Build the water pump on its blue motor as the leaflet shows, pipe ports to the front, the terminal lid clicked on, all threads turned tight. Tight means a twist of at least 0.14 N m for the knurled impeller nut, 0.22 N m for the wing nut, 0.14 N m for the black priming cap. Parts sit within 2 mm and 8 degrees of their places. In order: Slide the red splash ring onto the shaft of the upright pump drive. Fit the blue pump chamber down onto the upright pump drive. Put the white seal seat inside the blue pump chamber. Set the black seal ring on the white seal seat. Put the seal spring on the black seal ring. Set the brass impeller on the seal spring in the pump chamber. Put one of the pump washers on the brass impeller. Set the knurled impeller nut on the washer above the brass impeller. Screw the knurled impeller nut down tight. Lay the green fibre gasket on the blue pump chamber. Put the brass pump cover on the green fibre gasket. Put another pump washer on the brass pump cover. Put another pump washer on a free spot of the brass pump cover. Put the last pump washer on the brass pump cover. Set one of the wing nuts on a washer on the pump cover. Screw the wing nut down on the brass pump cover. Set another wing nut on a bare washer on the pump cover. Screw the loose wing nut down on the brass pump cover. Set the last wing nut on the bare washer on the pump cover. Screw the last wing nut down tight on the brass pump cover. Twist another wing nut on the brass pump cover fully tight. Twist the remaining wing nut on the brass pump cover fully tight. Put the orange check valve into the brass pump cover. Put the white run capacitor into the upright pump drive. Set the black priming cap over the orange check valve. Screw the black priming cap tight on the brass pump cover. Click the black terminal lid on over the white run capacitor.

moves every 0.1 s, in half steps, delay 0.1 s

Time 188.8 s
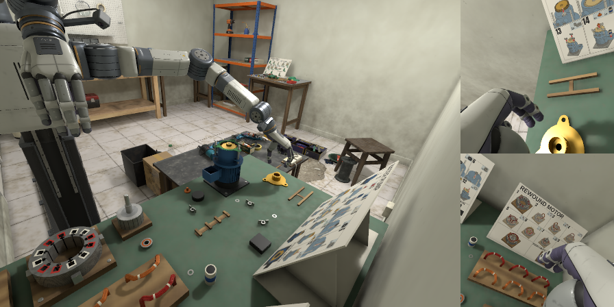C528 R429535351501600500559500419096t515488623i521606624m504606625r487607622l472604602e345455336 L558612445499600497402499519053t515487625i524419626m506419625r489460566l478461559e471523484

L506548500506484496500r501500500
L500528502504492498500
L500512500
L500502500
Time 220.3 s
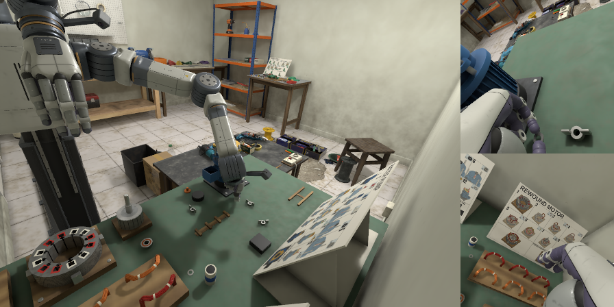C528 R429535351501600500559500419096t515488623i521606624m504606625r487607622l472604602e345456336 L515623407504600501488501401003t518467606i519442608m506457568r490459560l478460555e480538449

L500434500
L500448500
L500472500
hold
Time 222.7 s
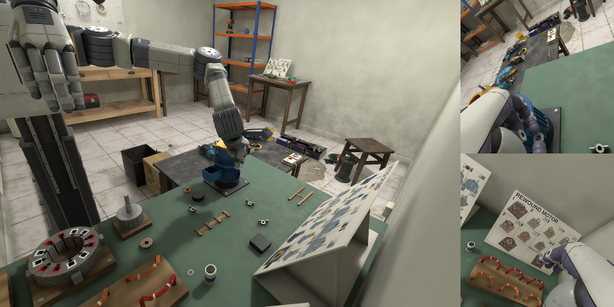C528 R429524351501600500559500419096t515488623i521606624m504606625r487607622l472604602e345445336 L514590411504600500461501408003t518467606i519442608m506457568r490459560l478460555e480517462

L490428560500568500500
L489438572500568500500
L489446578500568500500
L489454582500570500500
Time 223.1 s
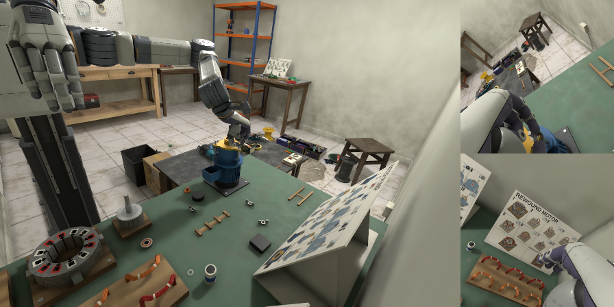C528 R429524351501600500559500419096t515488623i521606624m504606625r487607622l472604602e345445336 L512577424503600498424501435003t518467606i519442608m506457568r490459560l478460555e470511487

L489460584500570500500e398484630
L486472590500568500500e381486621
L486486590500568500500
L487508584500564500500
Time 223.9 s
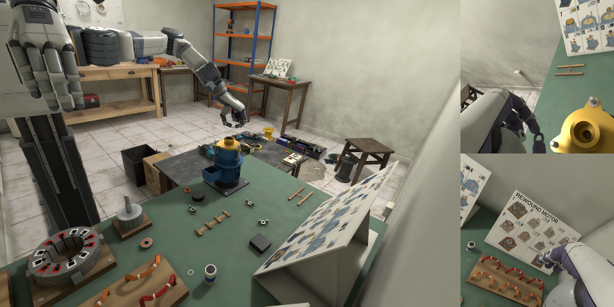C528 R429524351501600500559500419096t515488623i521606624m504606625r487607622l472604602e345445336 L508577450501600496400502507003t518467606i519442608m506457568r490459560l478460555e435504518

L502512502500504500500
hold
hold
L498500500
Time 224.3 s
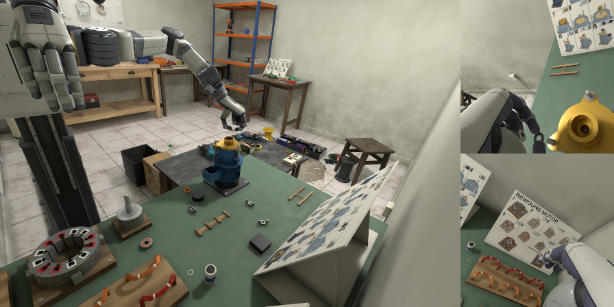C528 R429524351501600500559500419096t515488623i521606624m504606625r487607622l472604602e345445336 L508578450501600496400502509003t518467606i519442608m506457568r490459560l478460555e435504518

L498506498
L498516492
L498520490
L500516494
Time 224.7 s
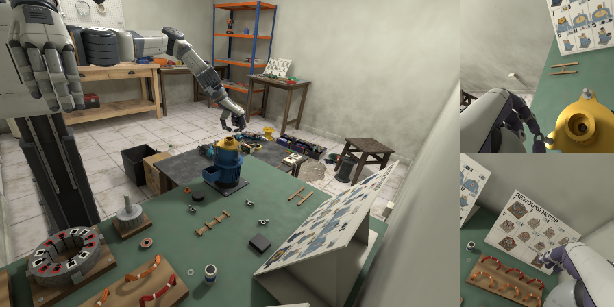C528 R429524351501600500559500419096t515488623i521606624m504606625r487607622l472604602e345445336 L508581449501600496400502509003t518467606i519442608m506457568r490459560l478460555e436505517

L500510498
L500506500
L500504500
L500504500
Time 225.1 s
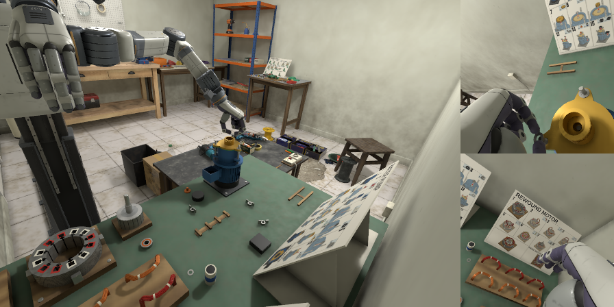C528 R429524351501600500559500419096t515488623i521606624m504606625r487607622l472604602e345445336 L508582449501600496400502509003t518467606i519442608m506457568r490459560l478460555e437505517

L500506500
L500506500
hold
L500502500
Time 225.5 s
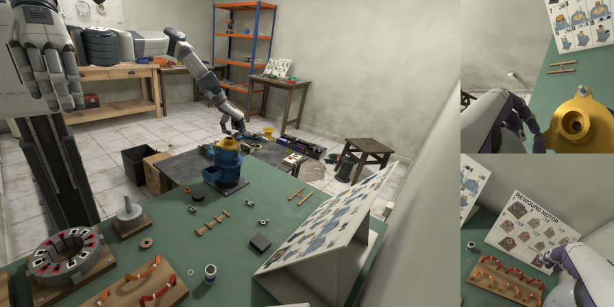C528 R429524351501600500559500419096t515488623i521606624m504606625r487607622l472604602e345445336 L508583449501600496400502509003t518467606i519442608m506457568r490459560l478460555e437505517

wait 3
Lt500499500i500502499
Lt499500500i500501500
Lt500502500i500498500
Lt500505501i500495500
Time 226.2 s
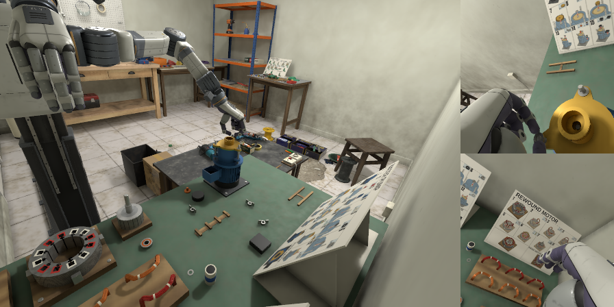C528 R429524351501600500559500419096t515488623i521606624m504606625r487607622l472604602e345445336 L508583449501600496400502509003t517467607i519442608m506457568r490459560l478460555e437505517

Lt500506501i499492500m500500502r500500501l500500501
Lt500503500m500500504r500501503l500501502
Lt500501499m500500505r500501504l501502503
Lr500500504l501501503
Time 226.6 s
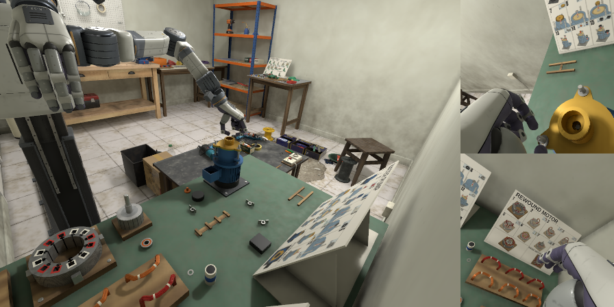C528 R429524351501600500559500419096t515488623i521606624m504606625r487607622l472604602e345445336 L508583449501600496400502509012t517472607i518434608m506457571r490460562l478460556e437505517

Lm500500502r500500502
Lm500500501r500500502l500500502
Lm500500501
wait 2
L500490500
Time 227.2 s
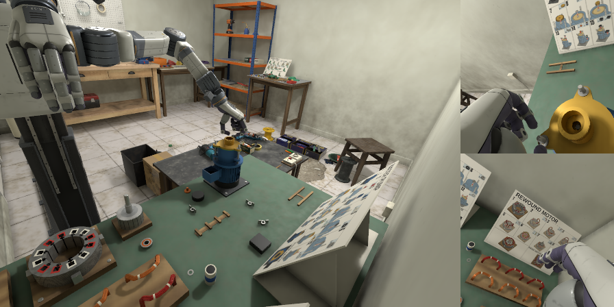C528 R429524351501600500559500419096t515488623i521606624m504606625r487607622l472604602e345445336 L508583449501600496400502509012t518472606i518434608m506457574r490460566l478461560e437505517

L500480500e494502502
L500466500e490500504
L500462500e490498504
L500472500e492496504
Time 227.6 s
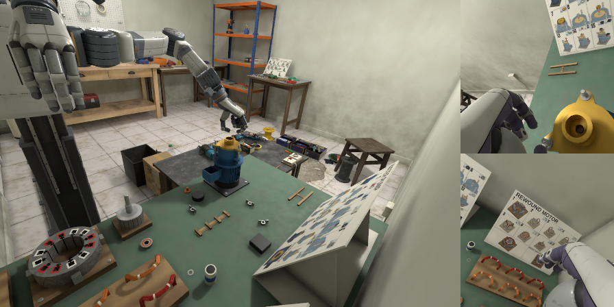C528 R429524351501600500559500419096t515488623i521606624m504606625r487607622l472604602e344445336 L508578449501600496400502509012t518472606i518434608m506457574r490460566l478461560e435505518

L500488500
hold
L500500500
hold
Lt504498501i499497502m500500501
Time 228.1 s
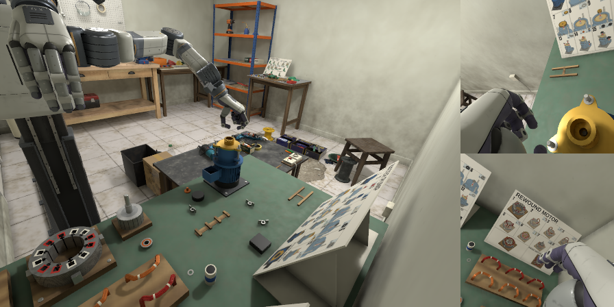C528 R429524351501600500559500419096t515488623i521606624m504606625r487607622l472604602e344445336 L508576449501600496400502509012t518472606i518434608m506457574r490460566l478461560e435505518

Lt525485502i499483509m499501515r500500505l501500501
Lt543468495i501449505m497472545r498491535l500500514
Lt543451482i505439495m497419544r494448554l492477540
Lt522444470i508444480m499398515r492405532l482436537
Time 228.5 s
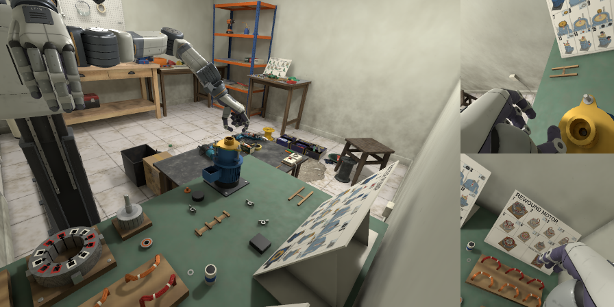C528 R429524351501600500559500419096t515488623i521606624m504606625r487607622l472604602e344445336 L508576449501600496400502509021t560444604i518387616m504430620r488451603l479460578e435505518

Lt496451469i508475487m501422487r494411501l478419509
Lt487471480i505491492r499445477l486441488
Lt489489493i501503502m500493494l496477486
Lt497506506i494522517m499520512r501502501l500497497
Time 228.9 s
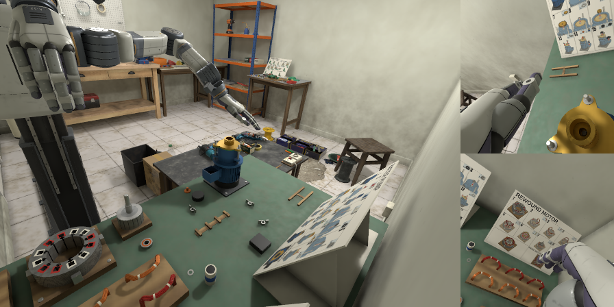C528 R429524351501600500559500419096t515488623i521606624m504606625r487607622l472604602e344445336 L508576449501600496400502509025t558397574i526361602m504352608r482359601l458381589e435505518

Lt496521513i491554527m499568515r502548520l502517510
Lt486535513i493579520m501596482r506590500l512558510
Lt473544504i498569506m503578455r507588462l518576481
Lt472538495i500540497m502536453r505551451l515558461
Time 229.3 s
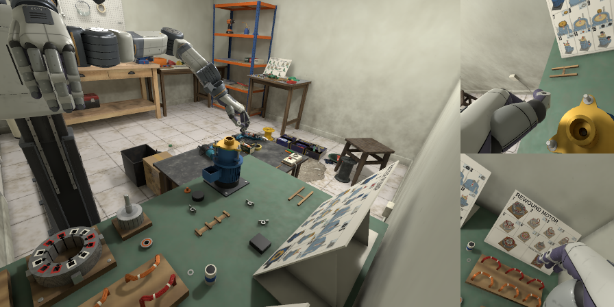C528 R429524351501600500559500419096t515488623i521606624m504606625r487607622l472604602e344445336 L508576449501600496400502509000t543429588i517437628m505449598r488447602l468439599e435505518

Li501515496m501507476r502514468l510522462
Lt489512495i500504499
Lt496503498i501504499r500500494l501500495
L498492494500502500500t497503498l500500498
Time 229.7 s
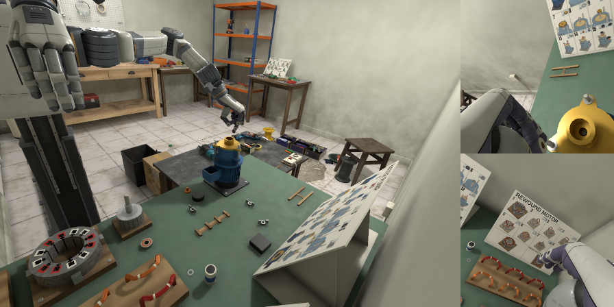C528 R429524351501600500559500419096t515488623i521606624m504606625r487607622l472604602e344445336 L508576449501600496400502509000t523454581i517451625m506456574r490460570l478461561e435505518

L495478484498504498500i500501500
L490470462496508496500
L485474435494512496500
L478488409492514496500
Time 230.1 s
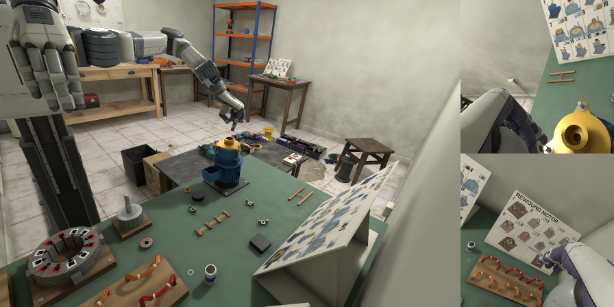C528 R429524351501600500559500419096t515488623i521606624m504606625r487607622l472604602e344445336 L506572442503600493401504514000t521456580i517453624m506456574r490460567l478461560e436505517

L474502393490516494500
L471514387490516494500
L471520387490518494500
L471526387488518494500
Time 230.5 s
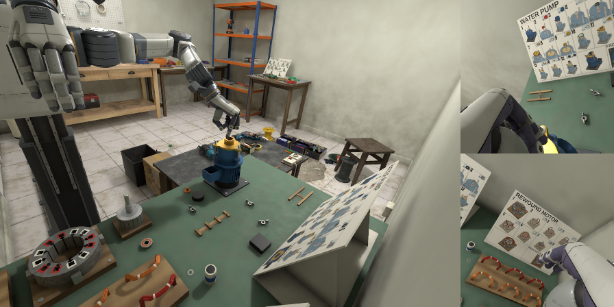C528 R429524351500600500559500419096t515488623i521606624m504606625r487607622l472604602e344445336 L501573421506599487403509524000t521456580i517453624m506456574r490460567l478461560e448507510

L471530389488518494500
L473534389488516496500
L473536391490516496500
L473540391488518496500
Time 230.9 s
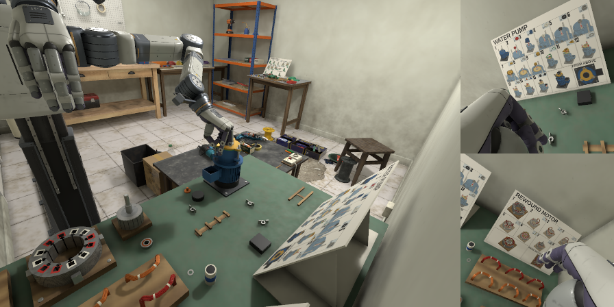C528 R429524351501600500559499419096t515488623i521606624m504606625r487607622l472604602e344445336 L495580398508597479407515534000t521456580i517453624m506456574r490460567l478461560e463511496

L472544393488518496500
L474548393488518496500e562518403
L474550395488516496500
L476552395488516496500
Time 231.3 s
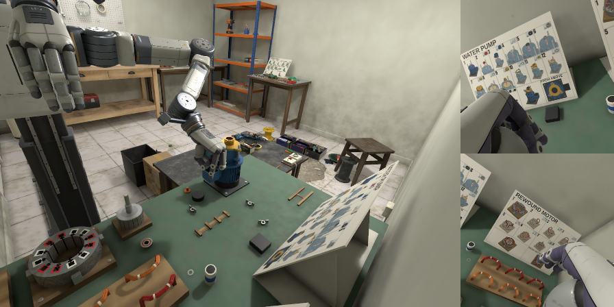C528 R429524351501600500559499419096t515488623i521606624m504606625r487607622l472604602e345445336 L490588377508595470412521544000t521456580i517453624m506456574r490460567l478461560e474514478

L474560399488518498500
L478560401488518498500
L480566405488518498500
L482572409488516498500
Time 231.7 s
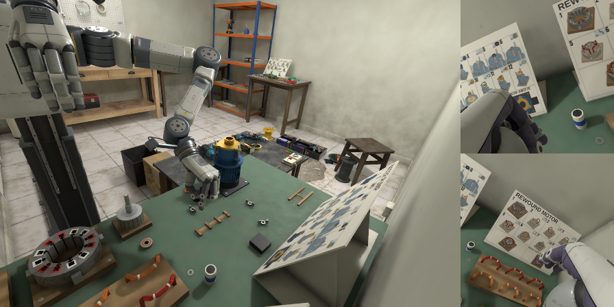C528 R429524351501600500559500419096t515488623i521606624m504606625r487607622l472604602e345445336 L486600357505593463419526552000t521456580i517453624m506456574r490460567l478461560e480522459

L483580417488516498500e502556416
L487578431488514499500e495556430
L490574448490514500500e490554446
L495564466492510500500e488550463
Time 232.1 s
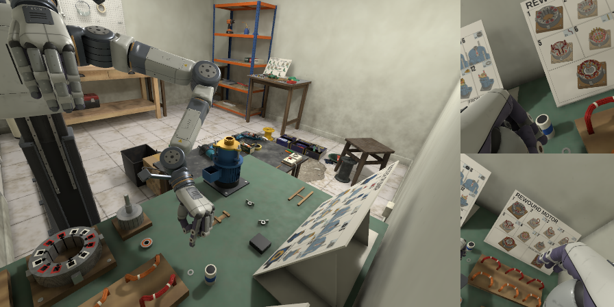C528 R429524351500600500559500419096t515488623i521606624m504606625r487607622l472604602e345445336 L483615342501590455424530558000t521456580i517453624m506456574r490460567l478461560e479533444

L499554480494506498500e487540473
L502536490
L500518496498502500500
hold
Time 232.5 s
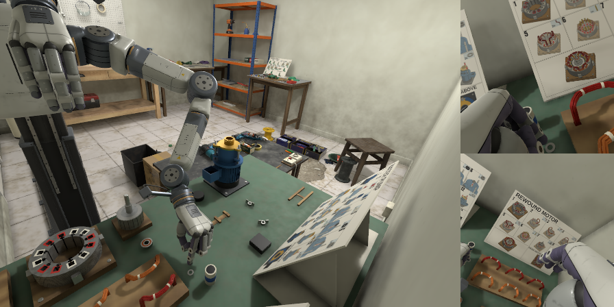C528 R429524351501600500559500419096t515488623i521606624m504606625r487607622l472604602e345445336 L482623339500588453427532560000t521456580i517453624m506456574r490460567l478461560e477539440

hold
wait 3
L502500498
hold
hold
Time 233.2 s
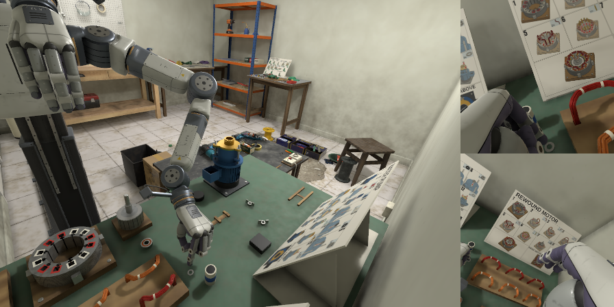C528 R429524351501600500559500419096t515488623i521606624m504606625r487607622l472604602e345445336 L483623339500588453427532560000t521456580i517453624m506456574r490460567l478461560e477539441

hold
L500516496
L498530492
L498534492
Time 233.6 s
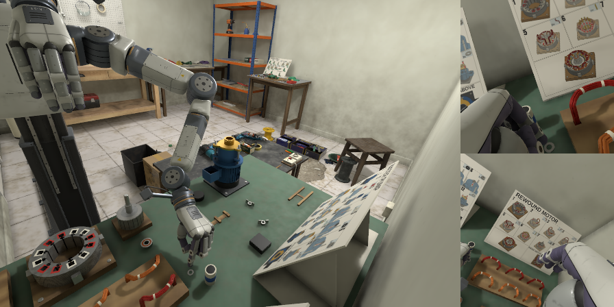C528 R429524351501600500559500419096t515488623i521606624m504606625r487607622l472604602e345445336 L482626338500588453427532560000t521456580i517453624m506456574r490460567l478461560e477541439

L500524496
L500512510
L499504522
L501504532
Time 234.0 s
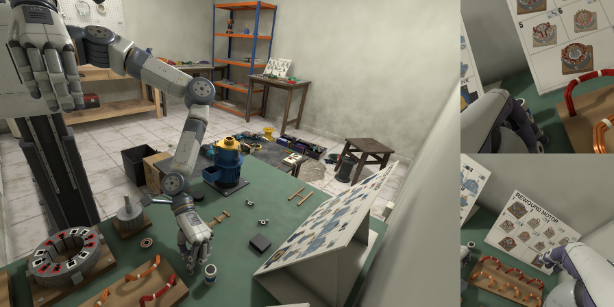C528 R429524351501600500559500419096t515488623i521606624m504606625r487607622l472604602e345445336 L482629339500588453427532560000t521456580i517452624m506456574r490460567l478461560e476543440

L503504532
L503504532
L503504532
L501504534e503490522
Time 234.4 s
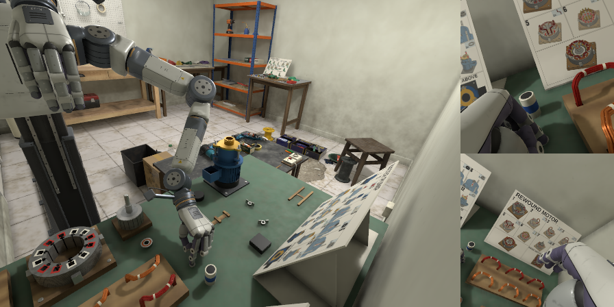C528 R429524351501600500559500419096t515488623i521606624m504606625r487607622l472604602e345445336 L483629345500588453427532560000t521456580i517452625m506456574r490460567l478461560e476542445

L501504534
L501504532
L503504532
L501504534
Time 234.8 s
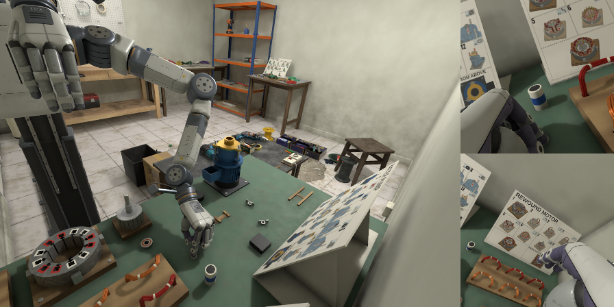C528 R429524351501600500559500419096t515488623i521606624m504606625r487607622l472604602e345445336 L483629351500588452427532560000t521456580i517452625m506456574r490460567l478461560e476540449

L501504532
L501504522
L499502512
L500494506
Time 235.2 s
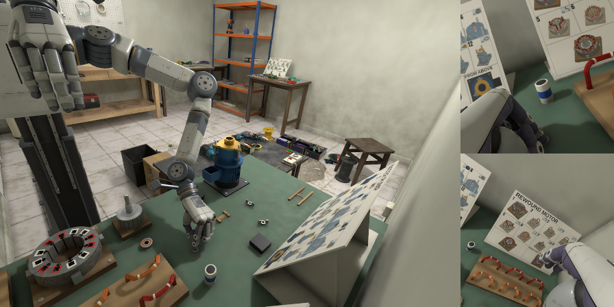C528 R429524351501600500559500419096t515488623i521606624m504606625r487607622l472604602e345445336 L483629355500588453427532560000t521456580i517452625m506456574r490460567l478461560e476539452

L500484508
L502470508
L500462508
L500470506
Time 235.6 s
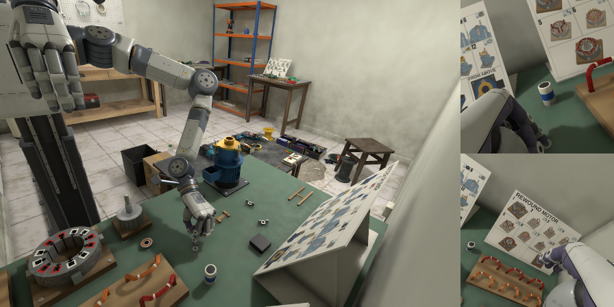C528 R429524351501600500559500419096t515488623i521606624m504606625r487607622l472604602e345445336 L483624357500588453427532560000t521456580i517453624m506456574r490460567l478461560e477536456

hold
hold
hold
hold
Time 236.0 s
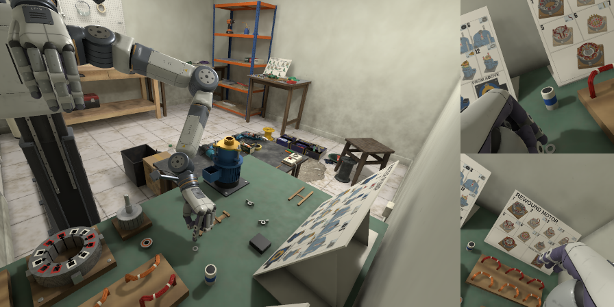C528 R429524351501600500559500419096t515488623i521606624m504606625r487607622l472604602e345445336 L483622357500588453427532560000t521456580i517453624m506456574r490460567l478461560e477535456

Lt500499508i499491503
Lt498508529i497472504
Lt496532543i497459503
Lt495551534i499452498l501500500
Lt496546515i500463495
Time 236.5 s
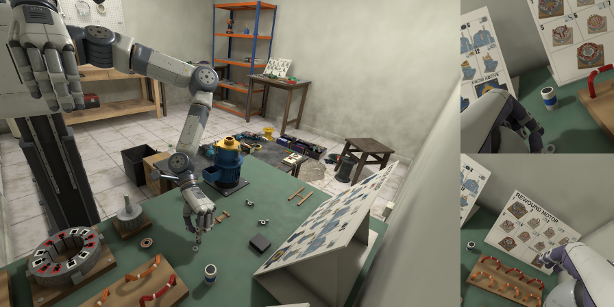C528 R429524351501600500559500419096t515488623i521606624m504606625r487607622l472604602e345445336 L483622357500588453427532560018t518473618i515424629m506456574r490460567l478461560e477535456

Lt498529500
hold
hold
Lt500492501i500506502
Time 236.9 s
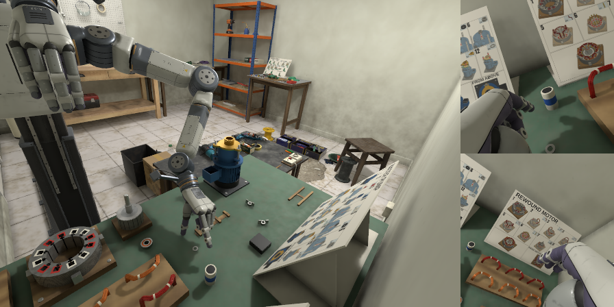C528 R429524351501600500559500419096t515488623i521606624m504606625r487607622l472604602e345445336 L483622357500588453427532560071t515511623i515394624m506456574r490460567l478461560e477535456

Lt500488501i500511502
Lt500486499i500512501
Lt500489494i500511497
Lt500489488i500510491
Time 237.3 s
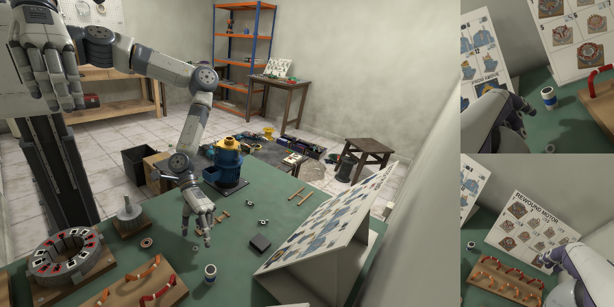C528 R429524351501600500559500419096t515488623i521606624m504606625r487607622l472604602e345445336 L483622357500588453427532560051t515498624i515407626m506456574r490460567l478461560e477535456

Lt501488484i501513482
Lt501488487i501511485
Lt501487493i501510491
Li501510498
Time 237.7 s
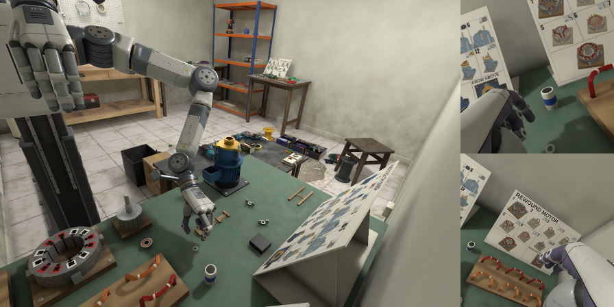C528 R429524351501600500559500419096t515488623i521606624m504606625r487607622l472604602e345445336 L483622357500588453427532560028t516483607i516423608m506456574r490460567l478461560e477535456

Lt500496500i500505500
Li501505500
Lt500501500
hold
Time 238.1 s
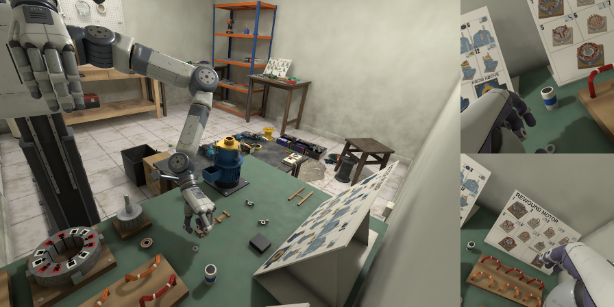C528 R429524351501600500559500419096t515488623i521606624m504606625r487607622l472604602e345445336 L483622357500588453427532560018t517476607i517431608m506456574r490460567l478461560e477535456

hold
Lt500498499i500503499m500500498r500500498l500499499
Lt501497500i500501500m501500500r500500499l501500500
Lt500498499i500502499m500500499r500500499l501500499
Lt500499500i500499500m500500501r500500501l500500501
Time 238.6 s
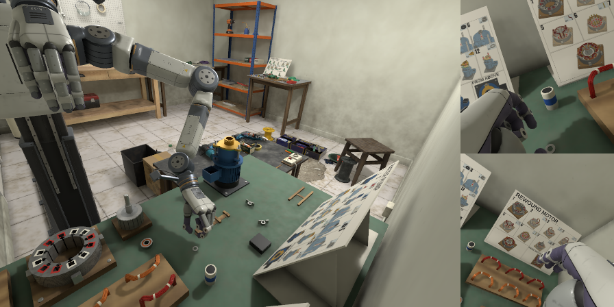C528 R429524351501600500559500419096t515488623i521606624m504606625r487607622l472604602e345445336 L483622357500588453427532560015t517475606i518434607m507456574r490460565l479461559e477535456

Lt500499500
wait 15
L502500500504500500500
L504504496522502501500e511478474
L506510492540506500500
